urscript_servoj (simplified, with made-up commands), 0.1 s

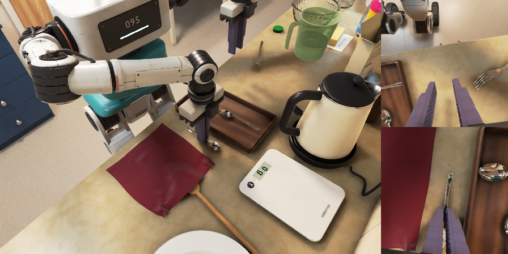R joints 108 11 -108 88 -71 77 -115, 456 -11 15, 0 0 -100, -12 99 0, 6. L joints 147 65 -124 129 119 -92 65, 314 274 123, 0 0 -100, -13 99 0, 30. Torso joints 334. Base. Camera 836 -350 672, -51 39 -77, 66 75 -5
right: servoj([1.8870, 0.1964, -1.8848, 1.5309, -1.2430, 1.3466, -2.0136])
right: rq_move(244)
left: servoj([2.5651, 1.1416, -2.1562, 2.2505, 2.0739, -1.6121, 1.1340])
left: rq_move(195)
set_torso([0.334])
set_base([0.000, 0.000, 0.0000])

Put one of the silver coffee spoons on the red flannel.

right: servoj([1.8965, 0.1979, -1.8768, 1.5293, -1.2349, 1.3581, -2.0158])
right: rq_move(243)
set_base([0.000, 0.000, 0.0001])
